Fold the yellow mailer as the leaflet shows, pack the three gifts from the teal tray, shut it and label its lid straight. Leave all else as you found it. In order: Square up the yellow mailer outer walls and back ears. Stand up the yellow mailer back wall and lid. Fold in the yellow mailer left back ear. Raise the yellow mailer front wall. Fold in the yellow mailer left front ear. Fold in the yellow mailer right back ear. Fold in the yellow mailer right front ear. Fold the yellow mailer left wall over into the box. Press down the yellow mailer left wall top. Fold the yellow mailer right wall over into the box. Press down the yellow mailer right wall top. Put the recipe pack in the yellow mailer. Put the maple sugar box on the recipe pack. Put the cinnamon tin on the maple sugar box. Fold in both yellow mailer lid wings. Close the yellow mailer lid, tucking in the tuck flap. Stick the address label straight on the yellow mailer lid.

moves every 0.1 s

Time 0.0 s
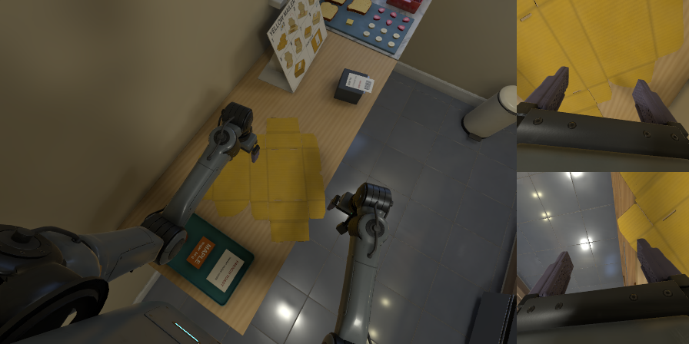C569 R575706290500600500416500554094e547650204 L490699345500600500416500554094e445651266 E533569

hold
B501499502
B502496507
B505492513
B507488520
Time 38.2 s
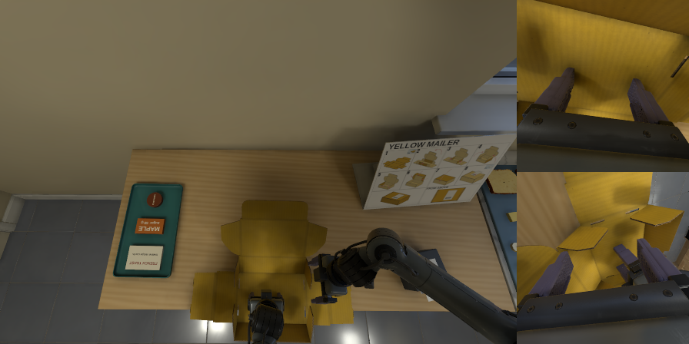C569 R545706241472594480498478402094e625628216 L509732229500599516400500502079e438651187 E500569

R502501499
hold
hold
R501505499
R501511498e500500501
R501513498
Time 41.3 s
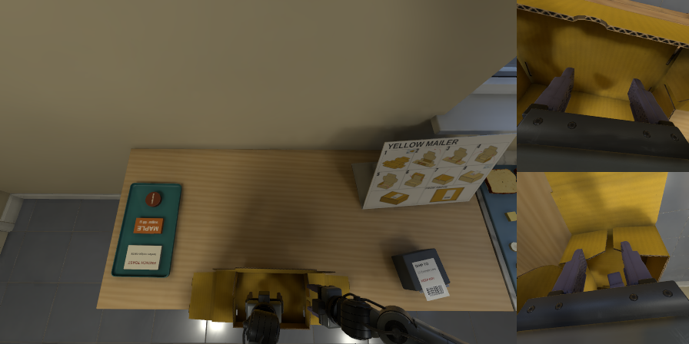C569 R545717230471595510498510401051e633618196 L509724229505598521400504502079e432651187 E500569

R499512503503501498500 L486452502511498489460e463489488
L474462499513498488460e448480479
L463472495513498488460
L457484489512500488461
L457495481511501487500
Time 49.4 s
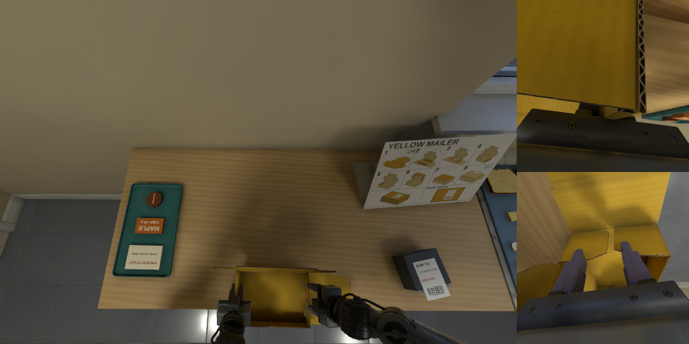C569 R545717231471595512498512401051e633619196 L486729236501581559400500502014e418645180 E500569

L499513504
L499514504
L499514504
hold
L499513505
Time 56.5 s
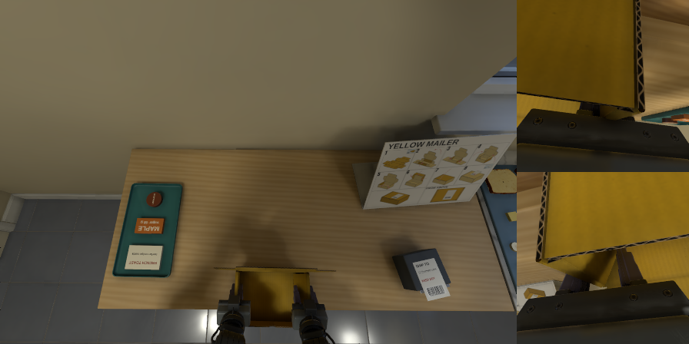C569 R541726235502579562400500503033e599634166 L486729236501582557400500502013e418645180 E500569

R505509501
R502506501e503503505
R503505502
R504505502
hold
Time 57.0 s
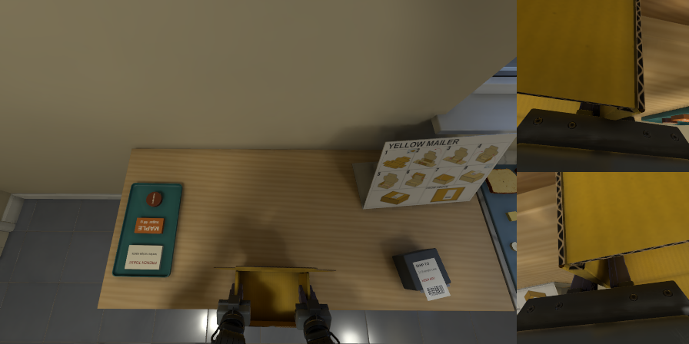C569 R542725235498578563400496502019e602633167 L486729236501582557400500502013e418645180 E500569

hold
hold
hold
hold
R505505502499501494500
R508505502499501493500
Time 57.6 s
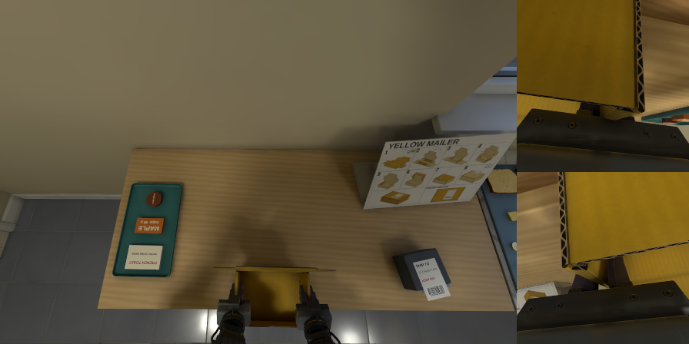C569 R542725235498578563400496501018e603633167 L486729236501582557400500502013e418645180 E500569

R510505502498501491500
R512505502498502490500
R512505502499502490500
L500504504
R507505502500500496500 L500501504
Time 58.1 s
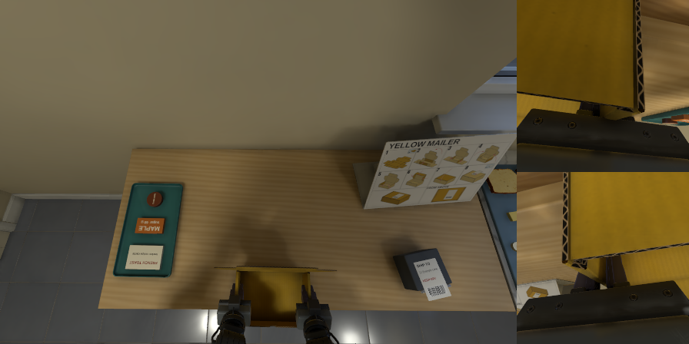C569 R543725235502578562400501502014e601634166 L486729236501582557400500502013e418645180 E500569

R503505504500500500500 L500499506
R501505514500500501500 L500499516
R501505526 L500499528
R501505533 L500499534
R501505533 L500499533
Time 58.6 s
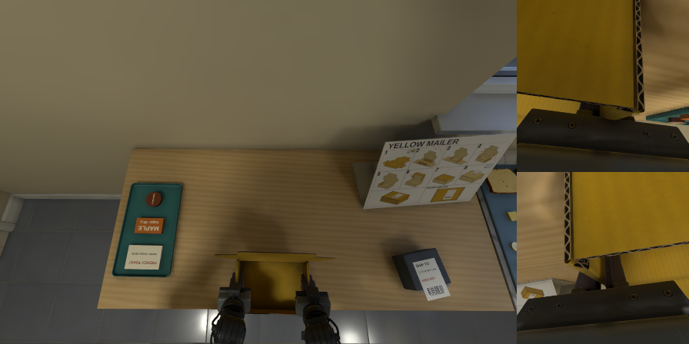C569 R543725245502578562400500503013e601636170 L486729246502582557400500503013e418647183 E500569

R501505531 L500498532e503505516
R501505529 L500498529e503504515
R501505519 L500499520e503503508
R501505508 Le503501502
hold
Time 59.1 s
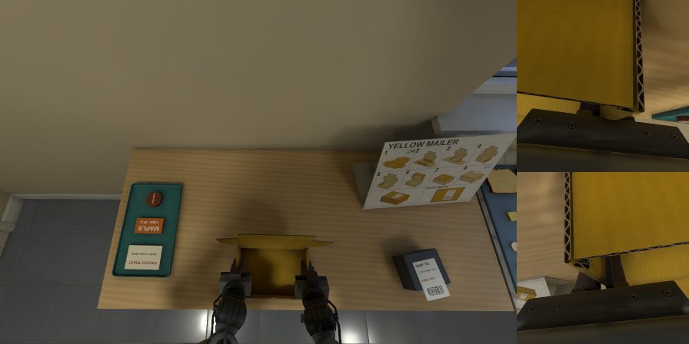C569 R544726254502578562400500503013e600639175 L486729256501582558400500503013e418648190 E500569

hold
R501509501499500500509 L500499502505500500509
R501512501
R500515501 L500502501
R500518501 L500504501
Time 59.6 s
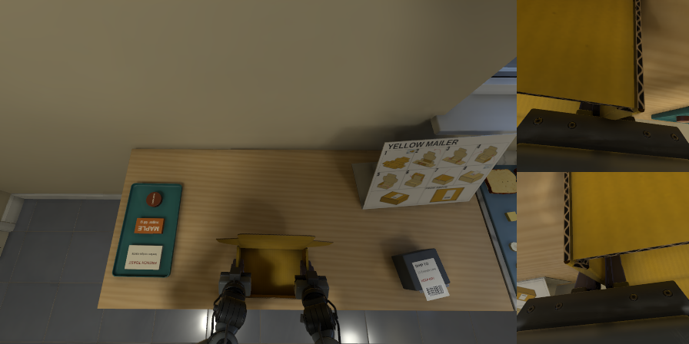C569 R544727254502579562400500503014e600639175 L486729256501581558400500503014e418648190 E500569

R501520501 L500506501
R501514501501500500509 L499509501
R501514502502500500500 L499511501
R501514502 L499512501
R501514502 L499513501
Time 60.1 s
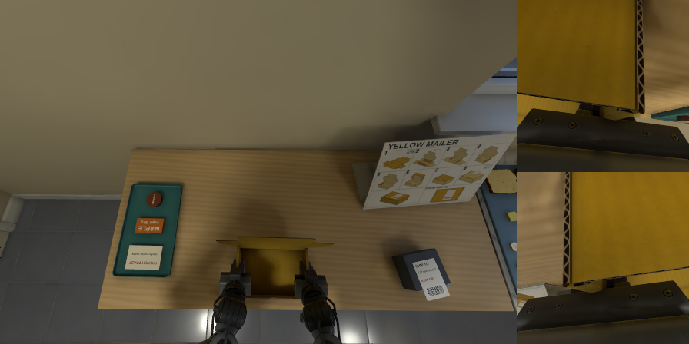C569 R544729254502581558400500503014e599639176 L486729256502581558400500503014e418648189 E500569

R501515503 L499514501
L499515501
hold
L499514501
hold
R501513503506500499490 L499513501505500501490
R501506503 L499506501
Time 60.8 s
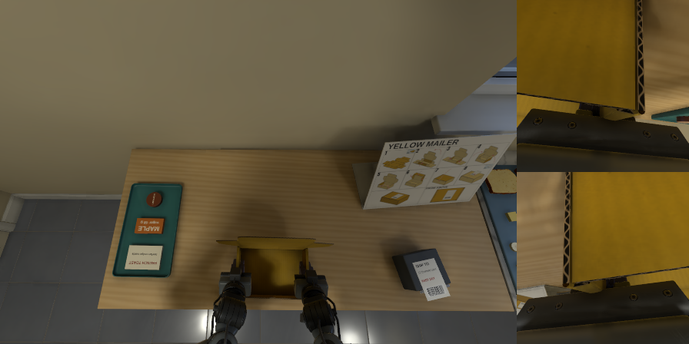C569 R544729254501582557400500503014e600639176 L486729256502581558400500503014e418648189 E500569

R501499503506500499520 L499499501505500501520
R501498503e501500502 L499498501505500500500
hold
hold
hold
